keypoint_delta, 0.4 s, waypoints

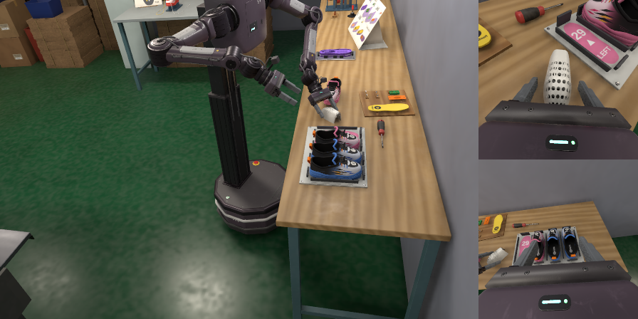R 135 722 1326, 79 57 -22, -27 0 -96, 82. L 339 1033 1693, 38 64 -66, -87 0 -50, 82. Base. Camera 1061, -7 60 80, 99 12 0

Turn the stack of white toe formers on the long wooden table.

R500500500500500500500500500 L501501499504501502496501498 B500500500
